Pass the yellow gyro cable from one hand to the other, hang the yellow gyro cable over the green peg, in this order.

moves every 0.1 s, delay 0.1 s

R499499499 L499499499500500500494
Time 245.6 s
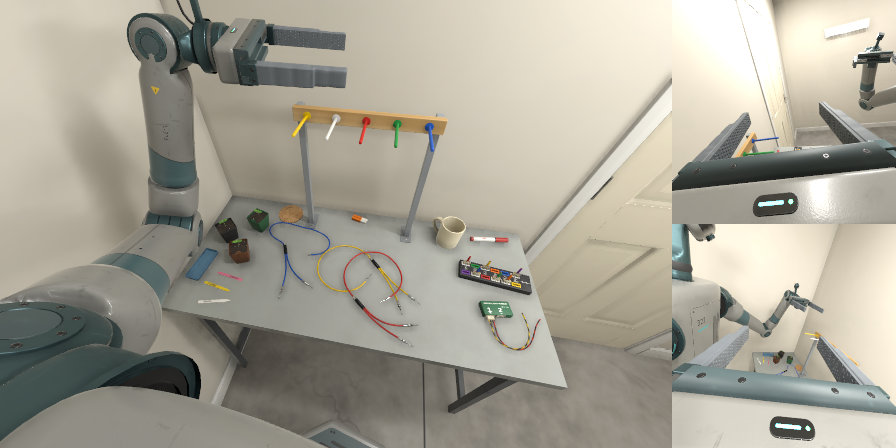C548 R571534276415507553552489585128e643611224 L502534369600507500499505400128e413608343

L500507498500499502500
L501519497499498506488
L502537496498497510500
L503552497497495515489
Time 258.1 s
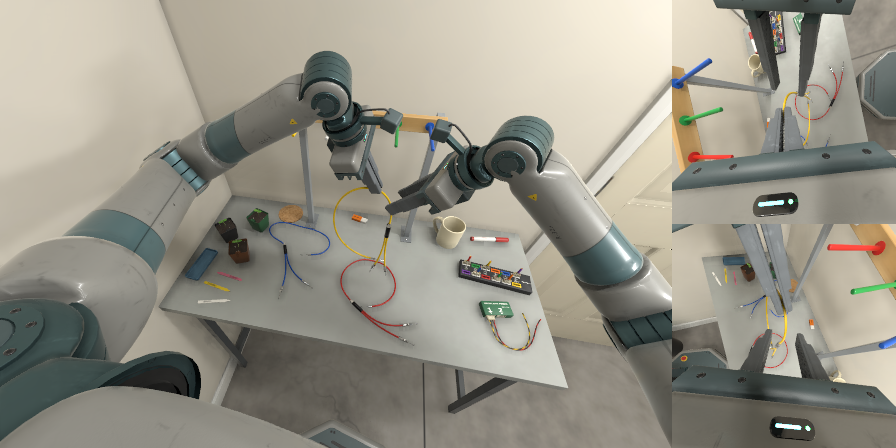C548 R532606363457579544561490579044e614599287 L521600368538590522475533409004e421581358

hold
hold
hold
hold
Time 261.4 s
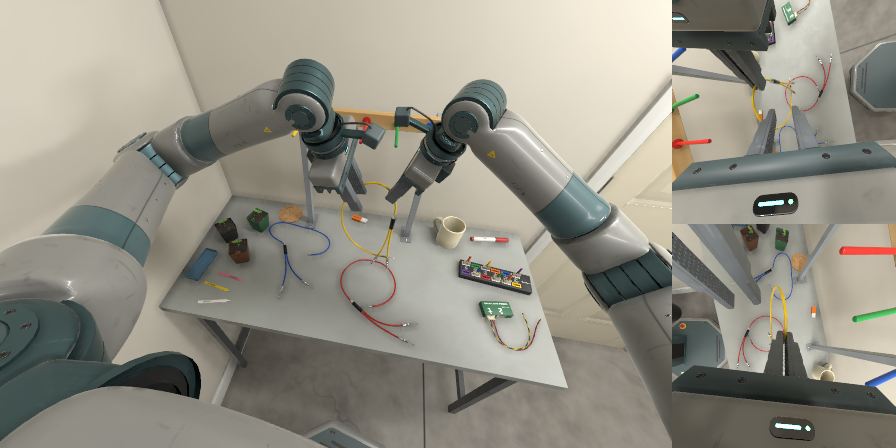C548 R531607370476592532551484584005e605585299 L509601359533592523474532409030e413576357

R512455509503501487500e503432514 L461519479499499509500e472489492
R512453507503498495500e509443506 L465513478499499509500e479488494
R511458506502496500500 L474505480499499507500e487486497
R510467505500496502500 L484500485499499505500e492485499
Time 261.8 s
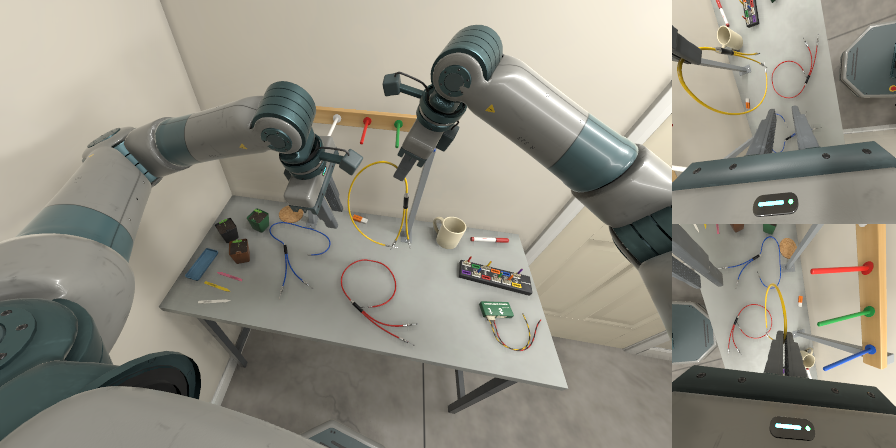C548 R535592374489593535549475584005e605564305 L497607352523595523472529408030e405572354

R507479504 L492498491e496488500
R503489502 L496499495499500502500e498494500
Le500497500
R500497498 L500499498
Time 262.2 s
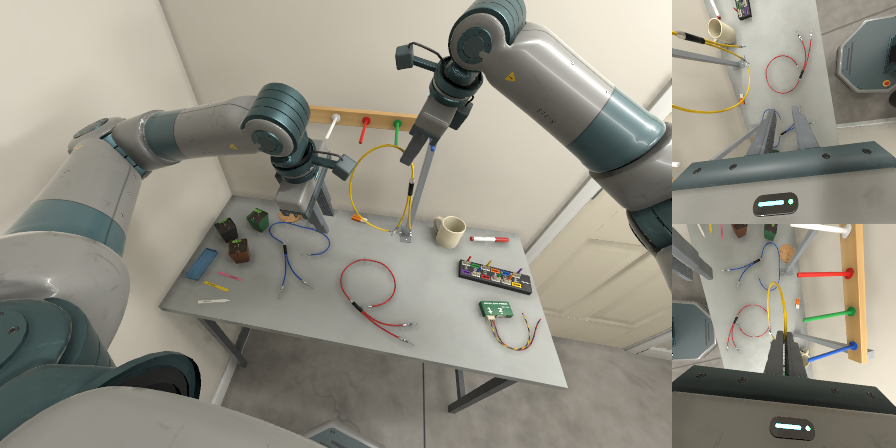C548 R536585375487593534547476585005e606558305 L493607350520595522472527408030e401568354

hold
hold
hold
hold
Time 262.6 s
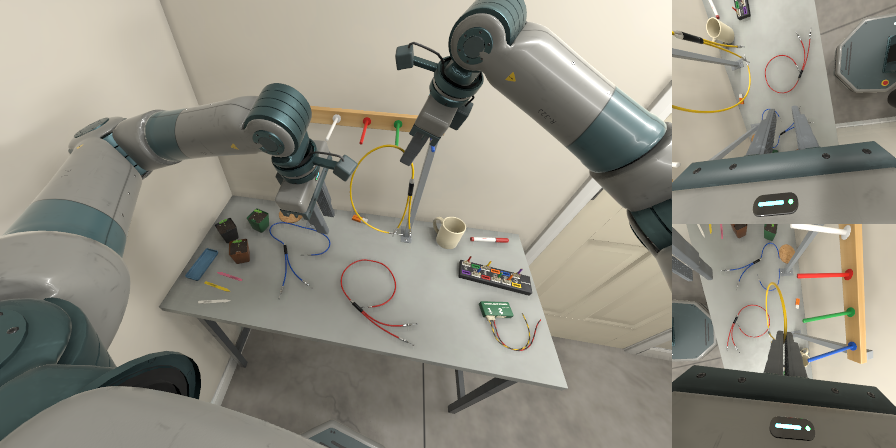C548 R536585375487593534547476585005e606558305 L493607350520596522472527408030e402567354

hold
R501499498
L501498498
hold
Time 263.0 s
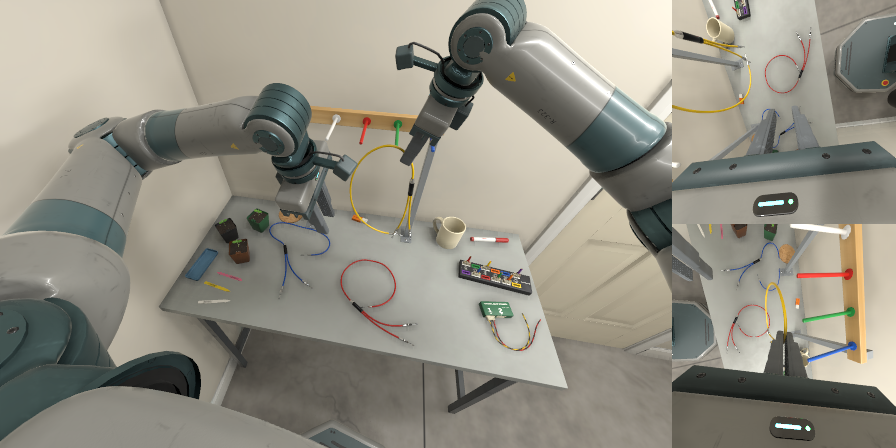C548 R536585375487593534547476585005e606558305 L493607350520596522472527408030e402567354

hold
L501499498
hold
R501499500
R506501509
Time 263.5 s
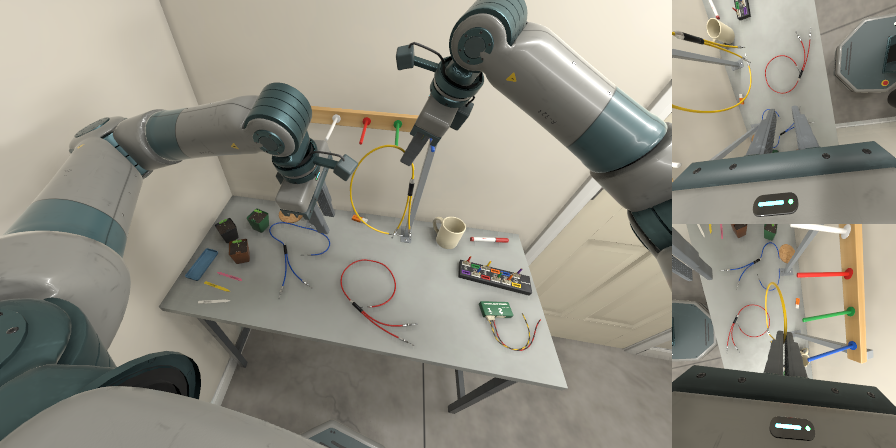C548 R536585375487593534547476585005e606558305 L493607349520596522472527408030e402567354

R510502520
R513503532
R512503539
R511503543
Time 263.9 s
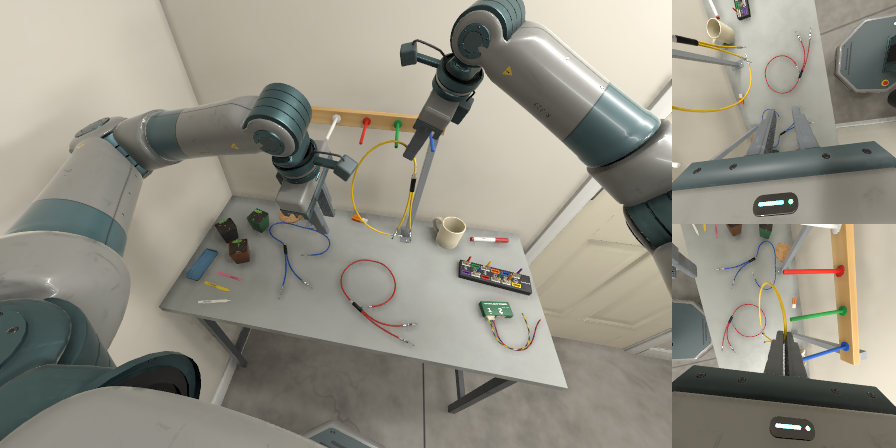C548 R539587383487593533547476585005e605557306 L493607349520596522472527408030e402567354

R510503543
R508505536
R507508526502500500500
R506511516
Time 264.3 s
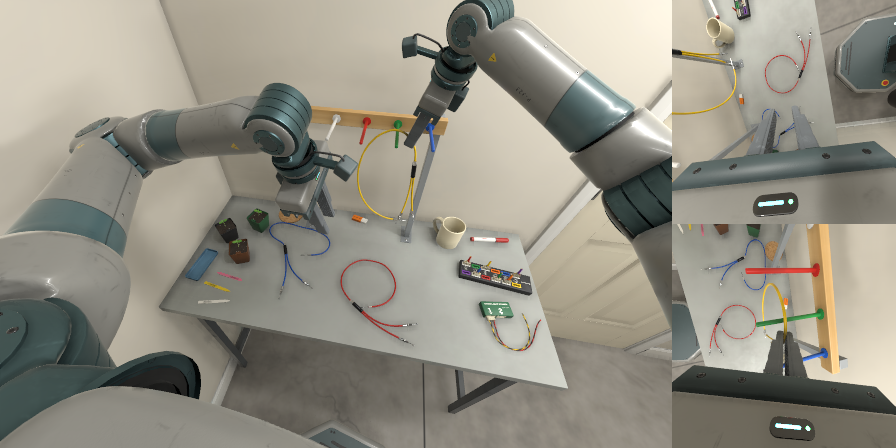C548 R542589397486594533547477585005e598555309 L493607349520596522472527408030e402567354

R505513509
R503509504
R501504501
hold
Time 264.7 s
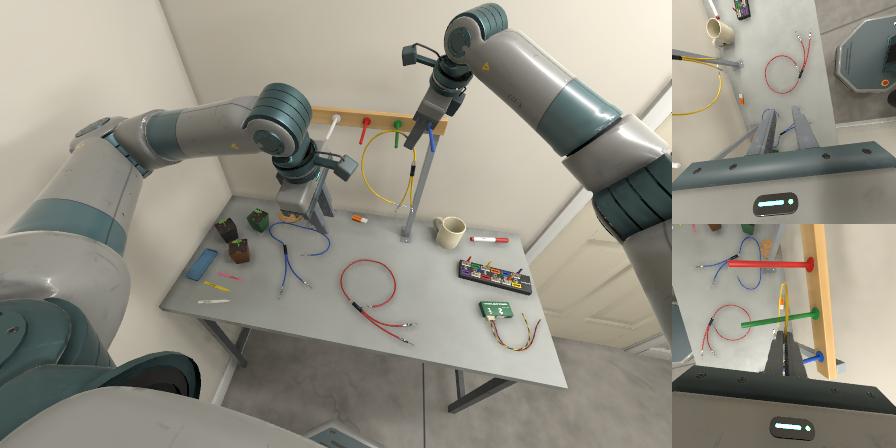C548 R544593401486593534547476585005e596556310 L493607349520596522472527408030e402567354

hold
hold
hold
hold
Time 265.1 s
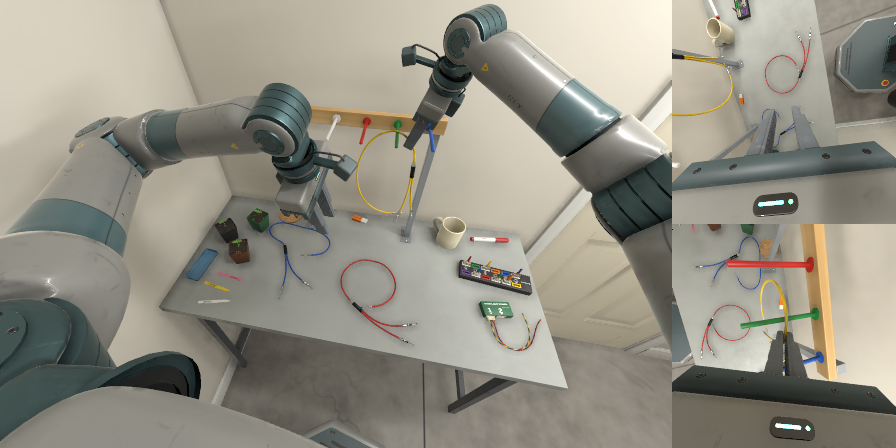C548 R544593401487593534547476585005e596557310 L493607349520596522472527408030e402567354

hold
R500498498
hold
hold
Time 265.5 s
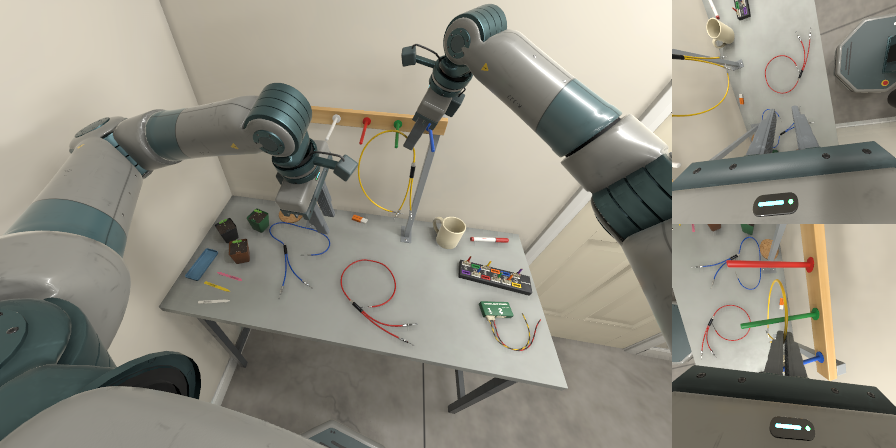C548 R544593401486593534547476585005e596557310 L493607349520596522472527408030e402567354

R500499498
hold
R500499498500500500520
hold
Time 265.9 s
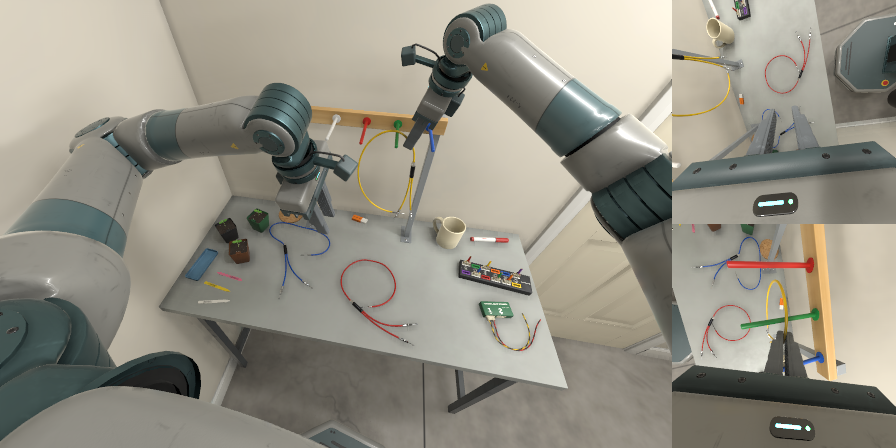C548 R543593401487593534547476585005e596557310 L493607349520596522472527408030e402567354

hold
hold
R501495497
R503485493
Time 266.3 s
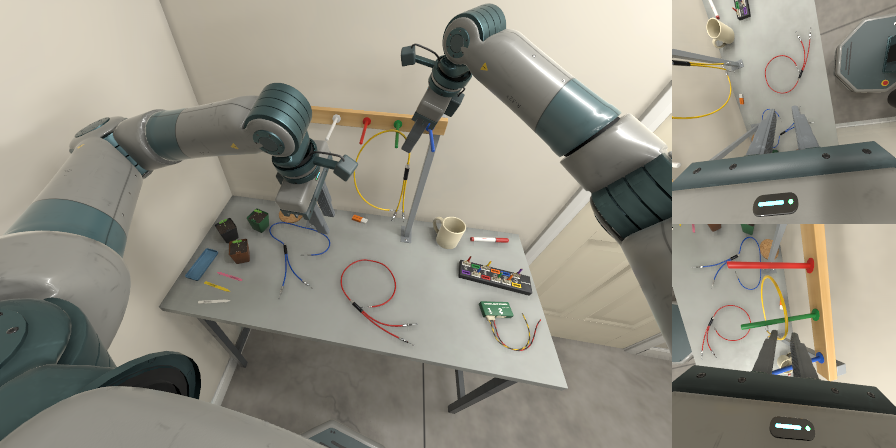C548 R543593401487593534547476585025e596556310 L493607349520596522472527408030e402567354

R504474487500500500503
R504465478
R502465467500500500513
R498472452e521497490 Le500502500
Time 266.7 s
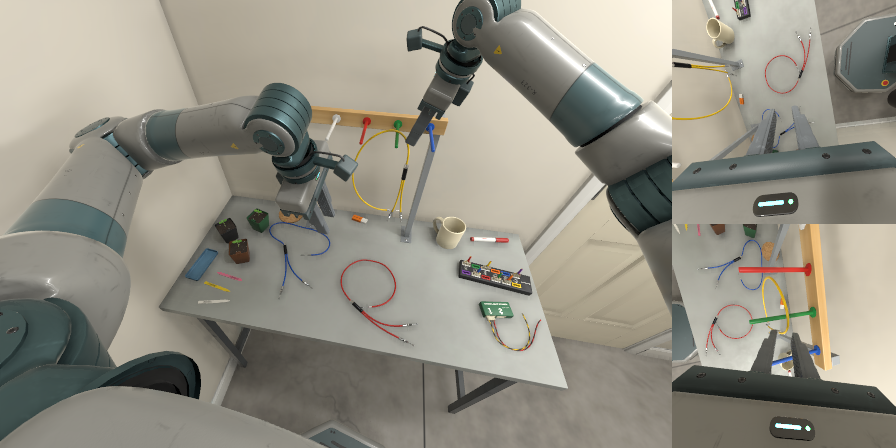C548 R544584397487593534547476585038e598553309 L493607349520596522472527408030e402567354

R493481442500500500509
R491487439
R491490444499500500504e520499489
R492493455e516494492
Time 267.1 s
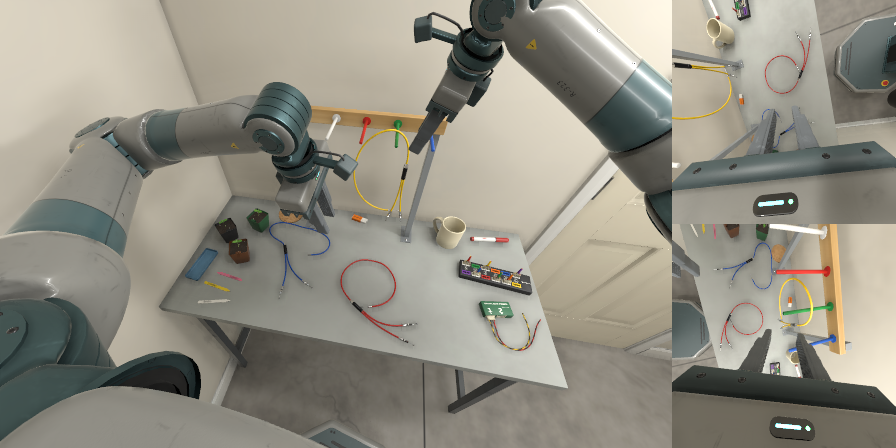C548 R542577379487593535547474585051e607552305 L493607349520596522472527408030e402567354

R495496468e513490492
R497498482e508491495
R499499491e503495498
R500499496
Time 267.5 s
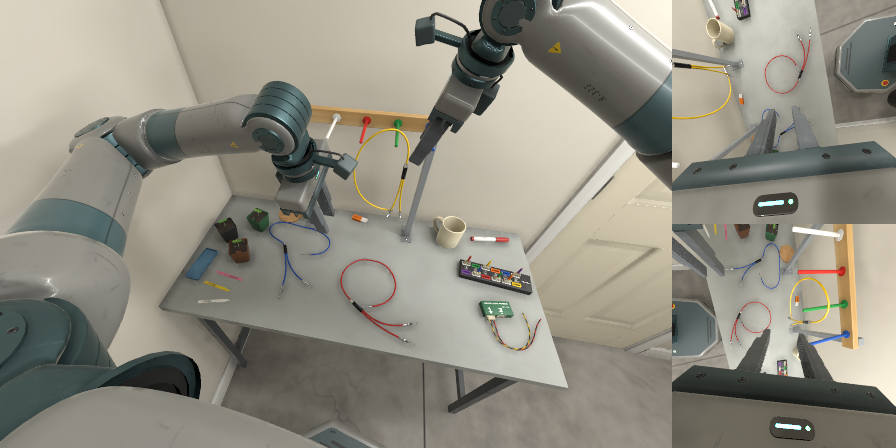C548 R540576369487593535547475585050e612549302 L493607350520596522472527408030e402567354

hold
hold
hold
hold
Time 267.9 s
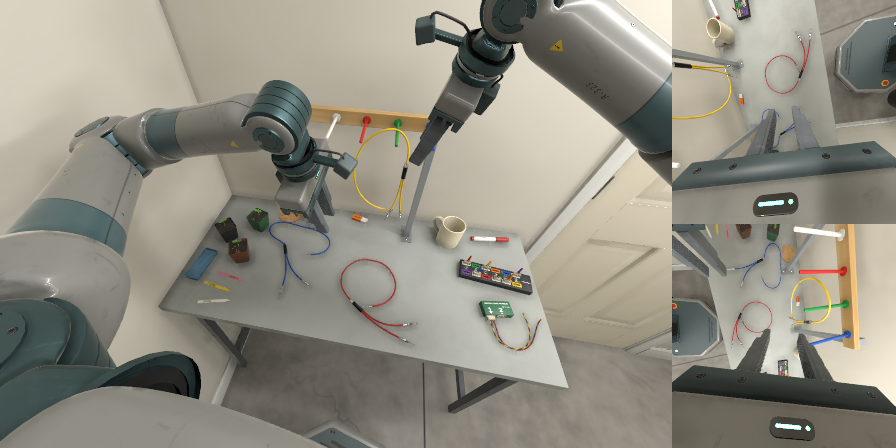C548 R540576369487593534547476585050e612548302 L493607349520596522472527408030e402567354

hold
hold
hold
hold
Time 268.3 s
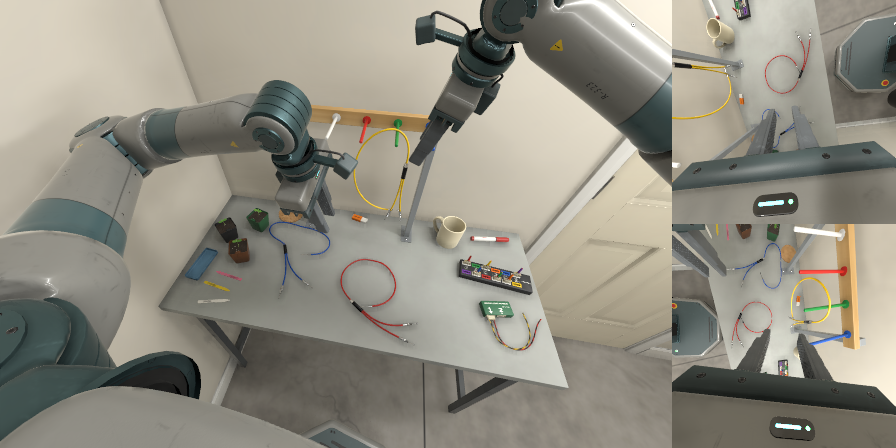C548 R540576369487593534547476585050e612548302 L493607349520596522472527408030e402567354

hold
hold
hold
hold
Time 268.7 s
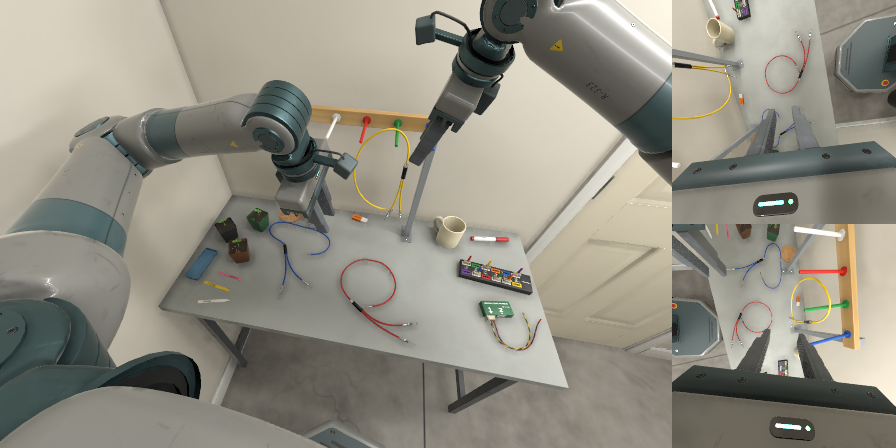C548 R540576369487593534547476585050e612548302 L493607349520596522472527408030e402567354

done
